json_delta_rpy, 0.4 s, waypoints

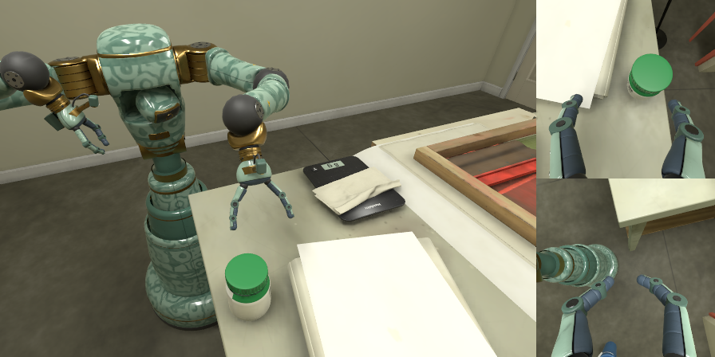R 330 -102 1021, 8 41 -91, 99 -17 0, 22, tips 0 -17 97, 0 16 96. L 616 146 986, 63 -5 -77, -9 -100 0, 83, tips 0 48 96, 0 -47 97. Camera 949 43 1332, -75 26 -60, 35 94 -2

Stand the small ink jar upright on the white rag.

{"right": {"position": {"x": 0.1, "y": -0.4, "z": 0.0}, "grip": 0.27, "thumb": {"thumb_x": 0.0, "thumb_y": -0.3, "thumb_z": 0.1}, "index": {"index_x": 0.0, "index_y": 0.0, "index_z": -0.1}}, "left": {"position": {"x": 31.2, "y": -43.8, "z": -25.4}, "rotation": {"roll": -0.3, "pitch": -4.7, "yaw": -0.9}, "thumb": {"thumb_x": 0.0, "thumb_y": -0.5, "thumb_z": 0.5}, "index": {"index_x": 0.0, "index_y": -0.1, "index_z": 0.3}}}
